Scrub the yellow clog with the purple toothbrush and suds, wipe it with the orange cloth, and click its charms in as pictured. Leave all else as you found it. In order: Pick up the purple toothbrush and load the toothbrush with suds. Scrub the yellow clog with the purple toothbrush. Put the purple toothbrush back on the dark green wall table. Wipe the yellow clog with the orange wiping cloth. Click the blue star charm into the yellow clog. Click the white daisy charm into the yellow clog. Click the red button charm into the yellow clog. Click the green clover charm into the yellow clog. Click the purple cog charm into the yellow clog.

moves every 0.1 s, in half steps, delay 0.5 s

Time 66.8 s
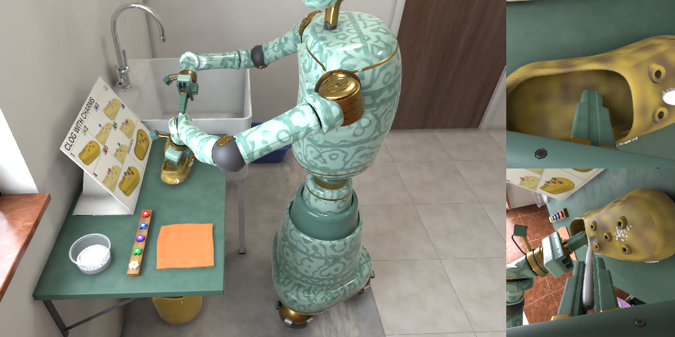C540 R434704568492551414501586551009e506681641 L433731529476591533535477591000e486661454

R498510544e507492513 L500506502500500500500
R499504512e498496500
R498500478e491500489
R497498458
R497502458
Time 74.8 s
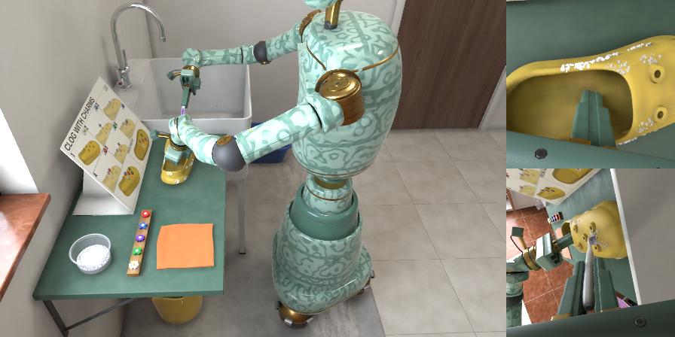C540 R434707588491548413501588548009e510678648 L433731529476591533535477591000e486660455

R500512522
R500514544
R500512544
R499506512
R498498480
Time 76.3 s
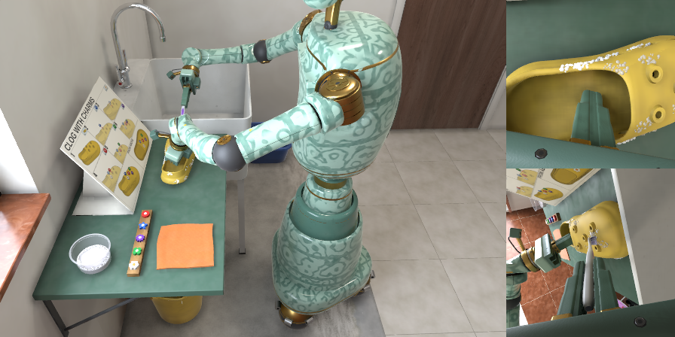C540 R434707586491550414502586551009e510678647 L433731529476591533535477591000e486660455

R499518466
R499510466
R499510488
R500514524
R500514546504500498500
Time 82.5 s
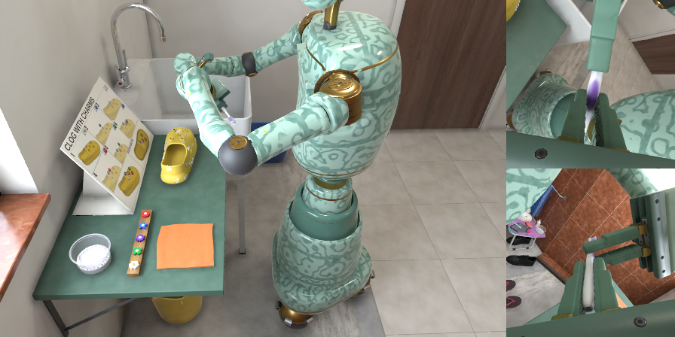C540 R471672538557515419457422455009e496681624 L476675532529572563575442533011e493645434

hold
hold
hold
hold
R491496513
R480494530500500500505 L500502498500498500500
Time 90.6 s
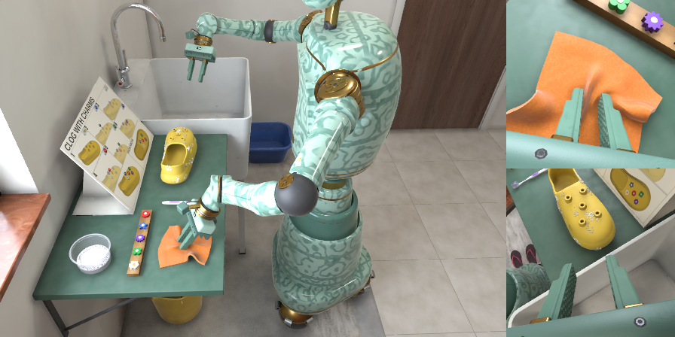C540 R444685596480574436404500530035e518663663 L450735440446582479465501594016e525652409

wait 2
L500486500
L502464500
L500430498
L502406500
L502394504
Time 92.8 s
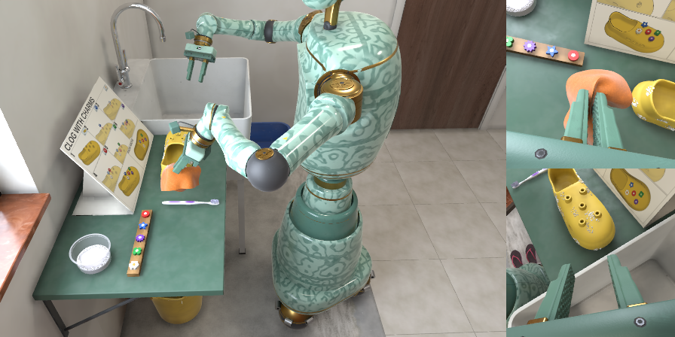C540 R444686596480574436404500530042e518663663 L444696481443582499500501600007e507642418

R477542432506486500500 L487496607500526500500
R477542434506488500515 L490502604502524502500
R477542434506488500500 L495524584502518502500
R479540438504488500506 L501540560
R484530453504490500500 L503540536502504500500
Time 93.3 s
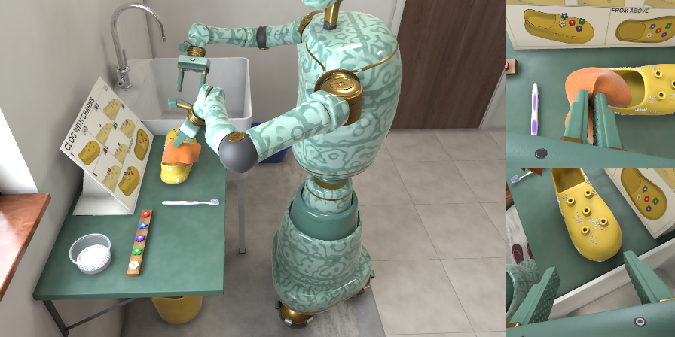C540 R440694584487577437402500521073e508667654 L440695511445582514525500597007e492643435

R490518469502494500500 L502528520
R497506484 L503514508
R500502496
hold
L500500498
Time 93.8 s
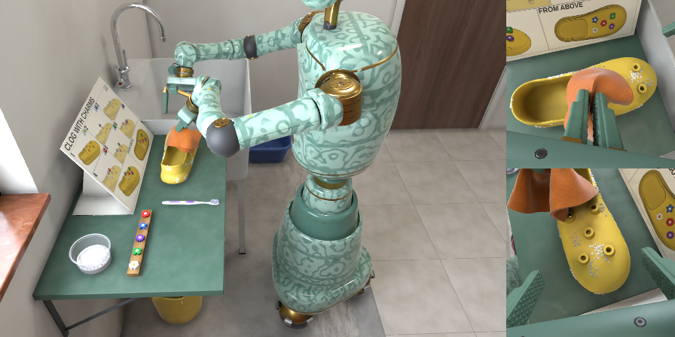C540 R434705566495580440400500508110e497670639 L437700536448582523542501591007e483647453

hold
hold
hold
R500510496 L500502500
R501524492 L496506502
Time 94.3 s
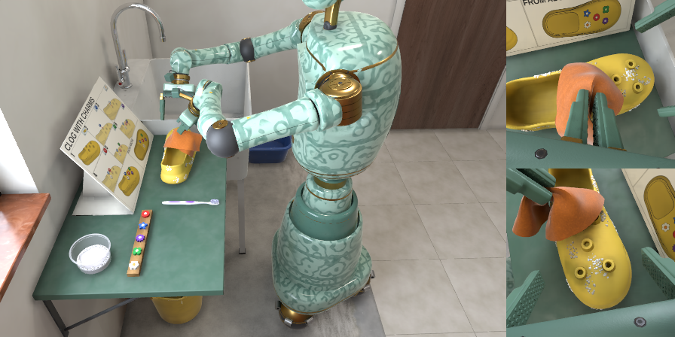C540 R432708562497580440400500506110e494671635 L438704539448582525543500590007e483650455

R501540486 L492512501
R499550486e504526476 L488516501
R499552486e504526476 L486520503
R501550488e504522480 L486522505
R501538492e503516486 L488520503
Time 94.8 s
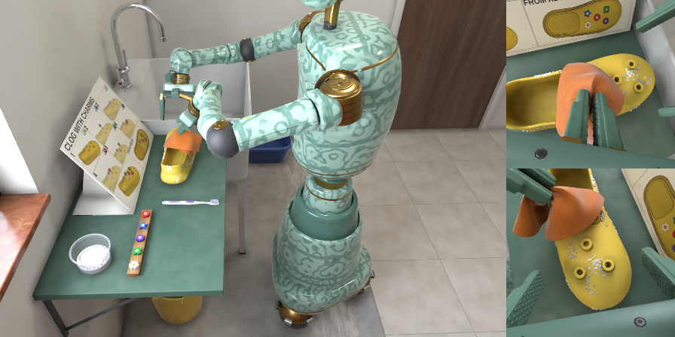C540 R432709562497580440400500506110e494671635 L438704538448582525543500590007e483650455

R500524494502500500462e501510490 L492516501
L496512500500498500500
L496512498
L496510498
hold
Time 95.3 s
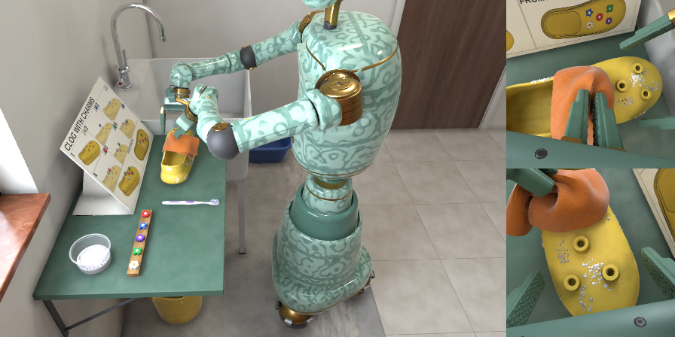C540 R432721558497580440400500505110e495677629 L434709539448582524543500590007e483653457

hold
L496508500
hold
R500502498 L498508500
R500508498500500500500
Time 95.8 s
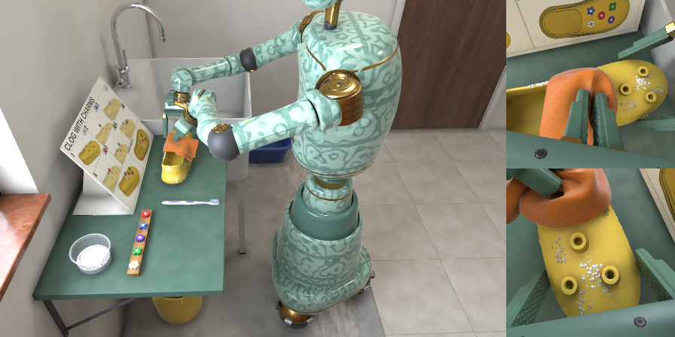C540 R432724558497581441400500505095e495678628 L433712539448582524542500591008e483654458

hold
hold
hold
hold
R500504498500500500494
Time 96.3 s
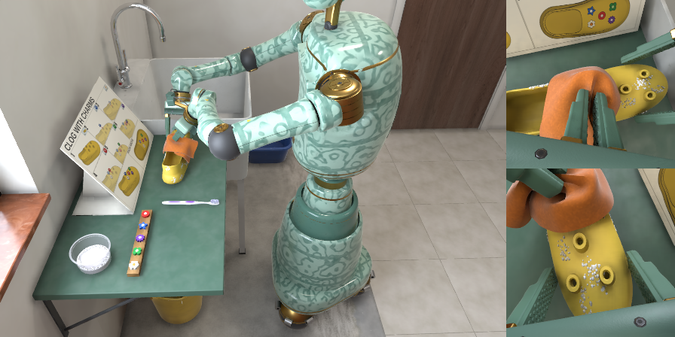C540 R432724558497581441400500505078e495678628 L433712539448582524542500591007e483655458

hold
hold
L494508500
L478504502
L467502505
L490502505
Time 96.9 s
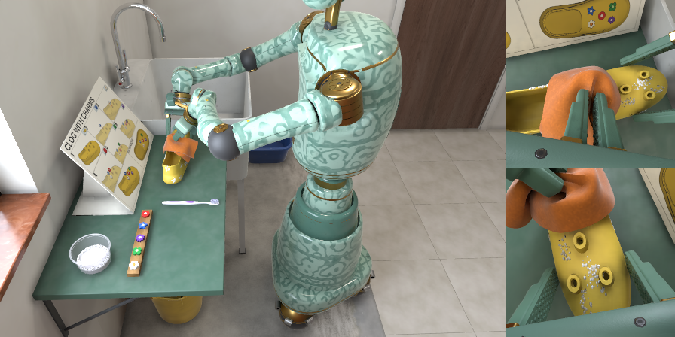C540 R432724558497581441400499505075e495678628 L433712539448582524542500591007e483655458

L524502506
L542502505
L540504507
L509502509
L475502508
L459500507
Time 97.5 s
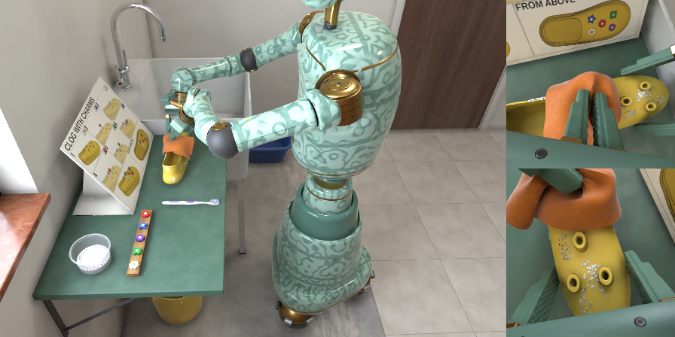C540 R432724558497580441400500505075e495678628 L430711540448582524542500591007e483654460

L461502507
L491502507
L526500506
L542500505
L540502507
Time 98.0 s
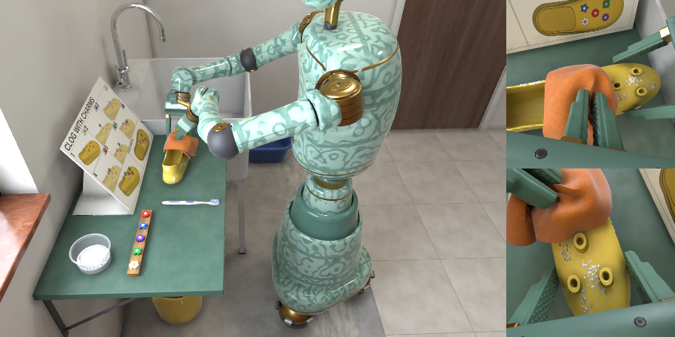C540 R432724558497581441400500505074e495678628 L434712542448582524542500591007e483655461

L509504509
L475502508
L457502507
R500504500500500498507 L461502505
L492502505
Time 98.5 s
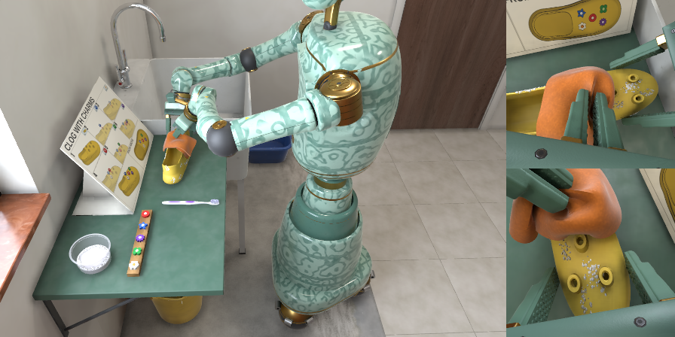C540 R432724558497580441400500505074e495678628 L434711544448582524542500591008e482655462

L526500506
L544500505
L540502507
L507504507
L473502506
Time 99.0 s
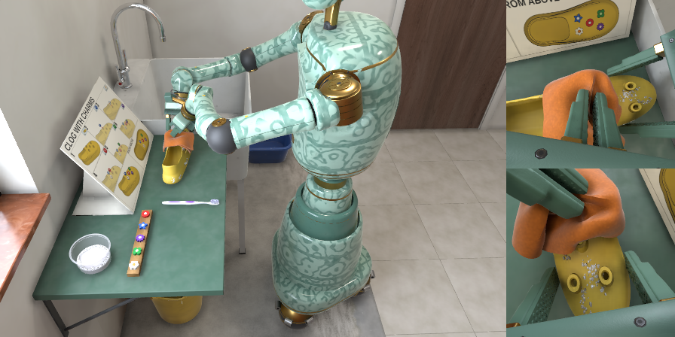C540 R432724558497581441400500505075e495678628 L429712546448582524542500591007e482655466

R500502498500500500505 L459500507
L463500507
L493500507
L526500506
L542502505
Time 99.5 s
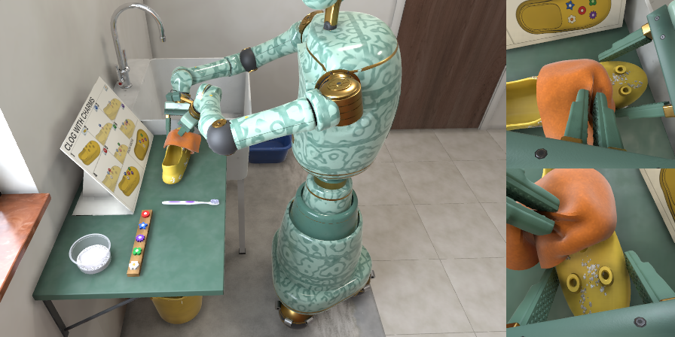C540 R432724558497581441400500505075e495678628 L435712548448582524542500591007e482655466

L538502505
L507502507
L475502506
R500504500 L460500501
L462498497
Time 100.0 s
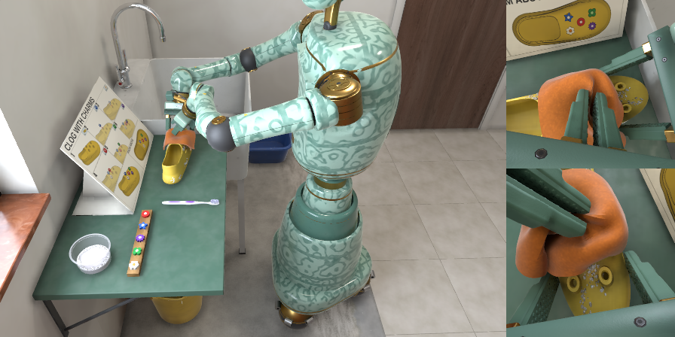C540 R432724558497580441400500505075e495678628 L432712549448582524542500591007e481655468

L493498493
L527498492
L541498491
L537498493
L507500493
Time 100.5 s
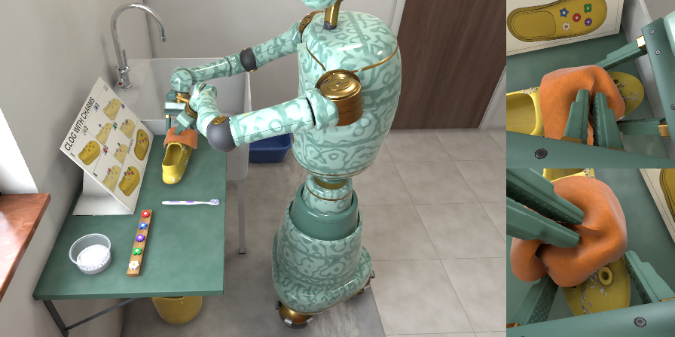C540 R432724558497580441400500505074e495678628 L431713551448582524542500591007e481656470

L474498494
L458498495
L462498493
L494496494
L527496492e501492484
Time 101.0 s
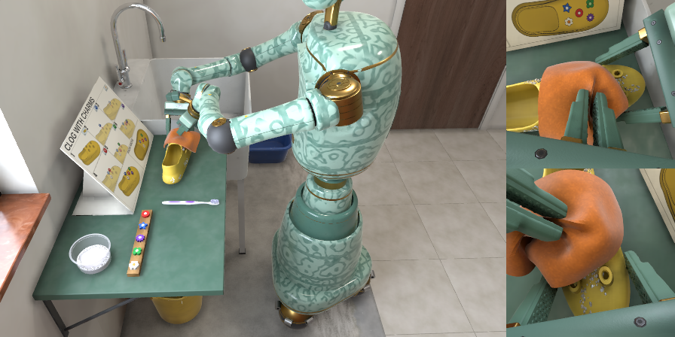C540 R432724558497580441400500505074e495678628 L436712549448582524542500591007e482656466

L543498491
L537500493
R500502498500500500507 L507502493
L474500494
L458498495
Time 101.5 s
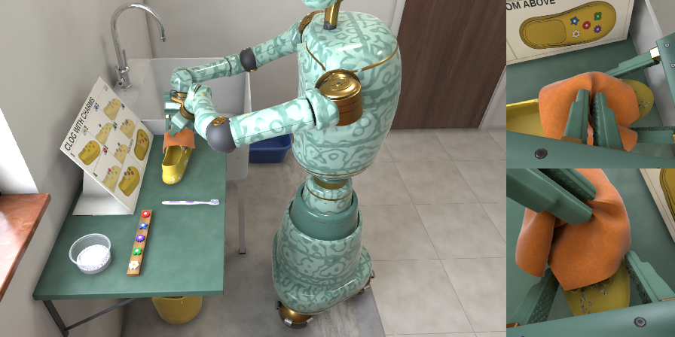C540 R432724558497580441400500505074e495678628 L430712547448582524542500591007e482655467

R500502500 L462498493
L494498494
L527498492
R500502500500502500505 L543500491
L539502493
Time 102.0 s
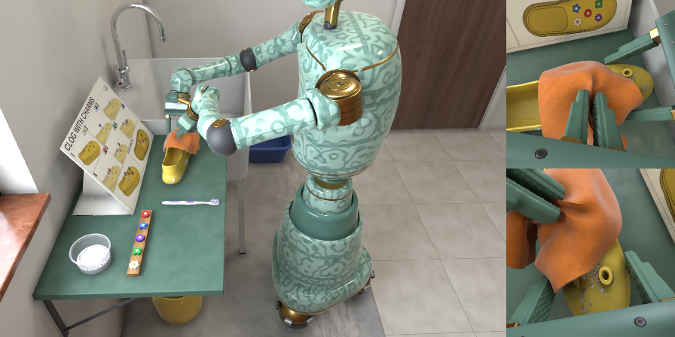C540 R432724558497580441400500505075e495678628 L434712545448582524542500591007e482654464

R500502500500500500500 L506502494
L472500494
L458498493
L462500493
L493500493
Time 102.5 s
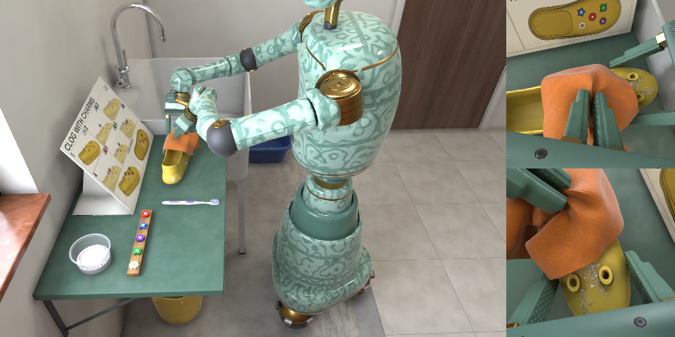C540 R432724558497580441400500505075e495678628 L434712543448582524542500591007e482654462

L527498494
R500502498 L543498491
L539500491
L506502494
L476500494
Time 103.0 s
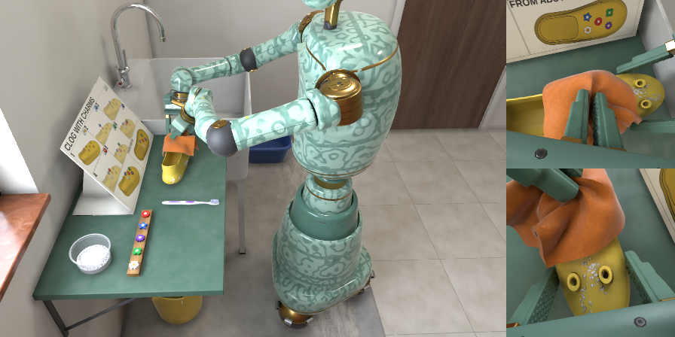C540 R432724558497580440400500505074e495678628 L429712542448582524542500591007e482654462

L476498496
hold
hold
hold
hold
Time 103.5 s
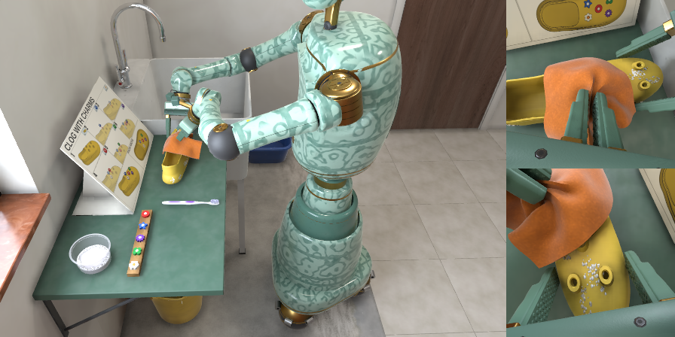C540 R432724558497580440400500505074e495678628 L436712540448582524542500591007e483654458

hold
hold
hold
L482504505
L469506512
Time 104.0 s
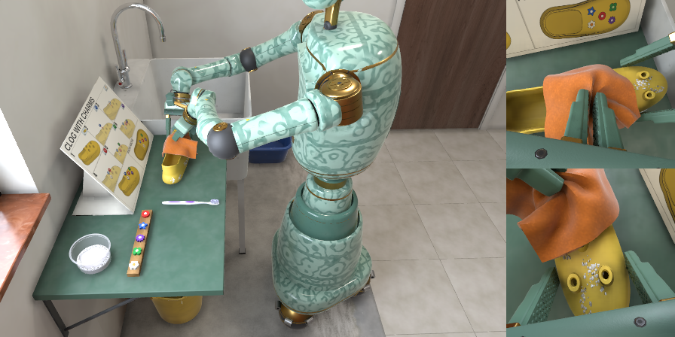C540 R432724558497580440400500505074e495678628 L433712539448582524542500591007e483654458

L493504515
L527500514
L543502513
L539502513
L509504513
L477502514
L459500515
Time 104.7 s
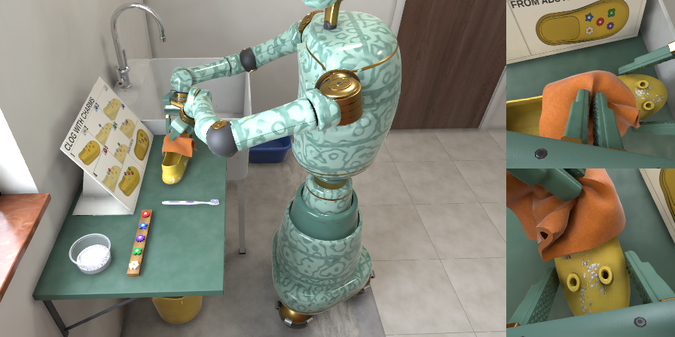C540 R432724558497580440400500505074e495678628 L432712542448582524542500591007e483654461

L459502513
L491502513
L525500512
L543502513
L539504513
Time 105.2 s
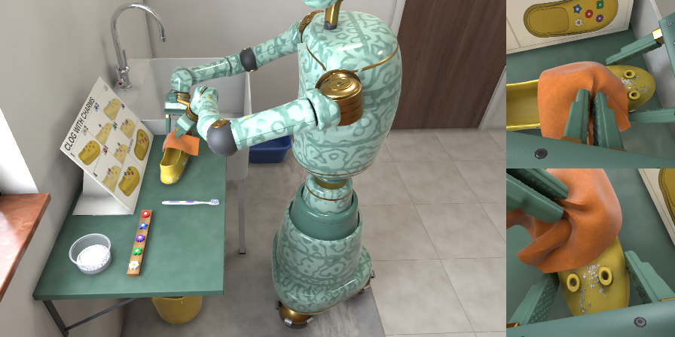C540 R432724558497580440400500505074e495678628 L433712545448582524542500591008e482654463

L509506513
R502504500500500500507 L475506512
L458500503
L465496491
L493496485
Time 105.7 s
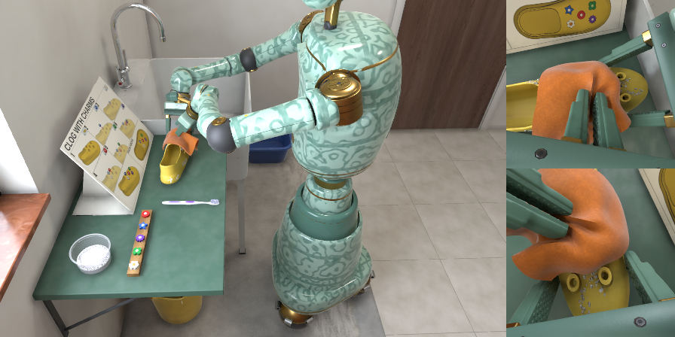C540 R432724558497580440400500505074e495678628 L435713549448582524542500591007e482655467

L525496486
L541496485
L539498485
L509500485
L475500486
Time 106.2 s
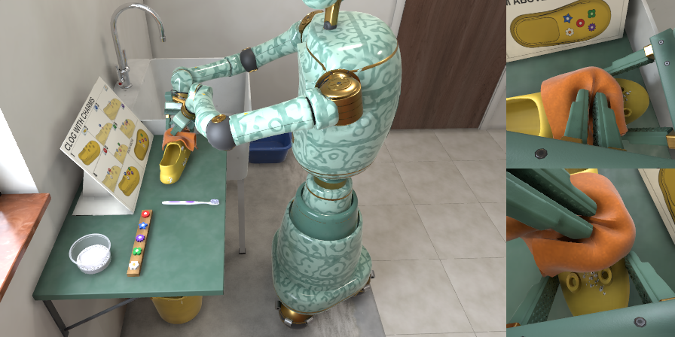C540 R432724558497580440400500505075e496678628 L429713549448582524542500591007e481655470

L457500487
L461502487
L491502485
L525500486
L541500485
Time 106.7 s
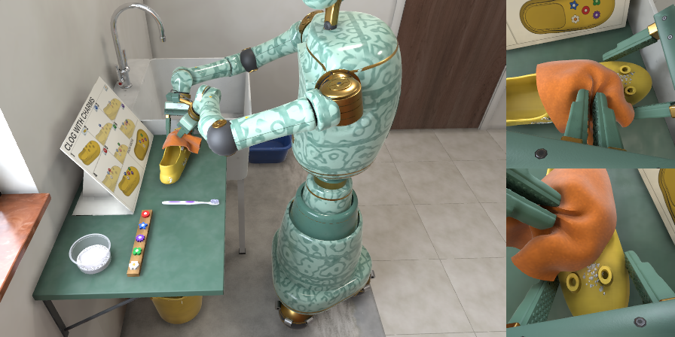C540 R432724558497580440400500505075e496678628 L435712546448582524542500591007e482655464

L539502487
L509502487
L479502488
L477500490
hold
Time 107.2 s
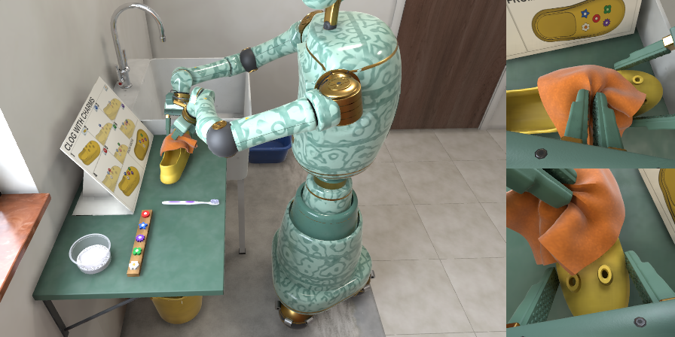C540 R432724558497580440400500505075e496678628 L433712542448582524542500591007e482654462

L498500500
hold
L500500500
hold
hold
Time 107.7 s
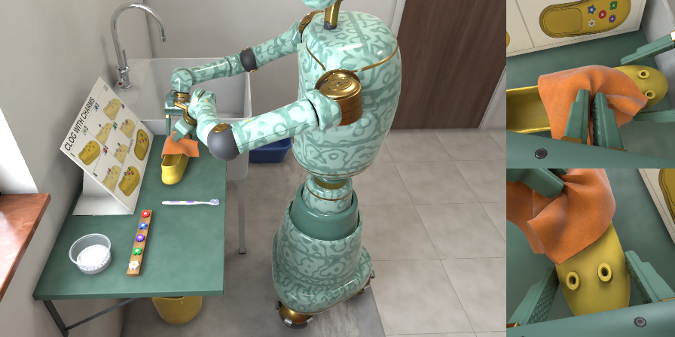C540 R432724558497580440400500505075e496678628 L433712539448582524542500591007e483654458

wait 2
L482504503
L469506506
L493506507
L525504508
L542504507
L542506507
L511506509
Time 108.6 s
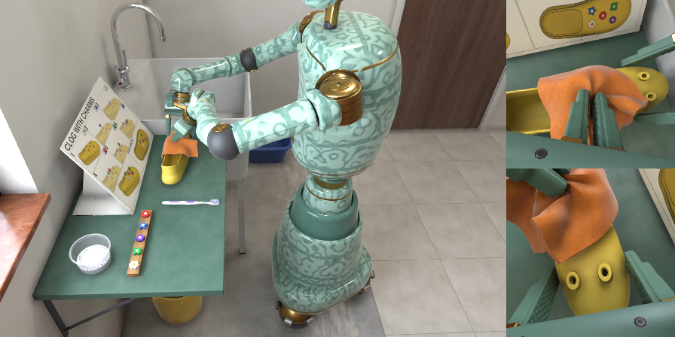C540 R432724558497580440400500505075e496678628 L431713539448582524542500591007e483654459

L479502510
L477502506
hold
L496506500
hold
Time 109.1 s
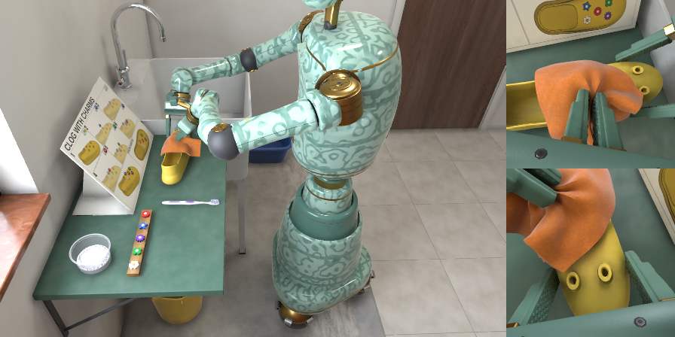C540 R432724558497580440400500505075e496678628 L436713541448582524542500591007e483655460

hold
hold
hold
hold
L502488500
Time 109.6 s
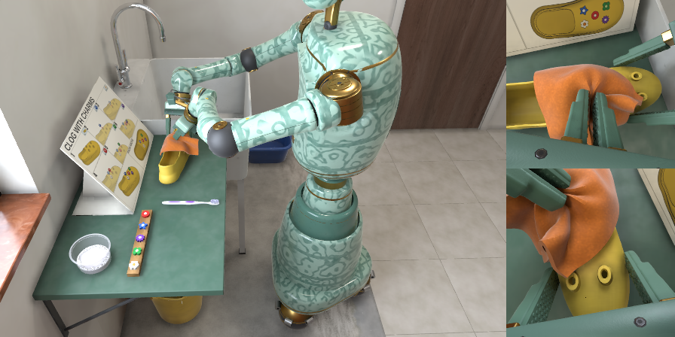C540 R432724558496580440400500506075e496678628 L433713543448582524542500591007e483655461

R502502498502498500535 L502468498
L501436492
R500500500500500500500 L504418480500496500500
R500498500 L506434446500488500500
R502496500 L507466414500480500500
R502486502 L506488394500476500500
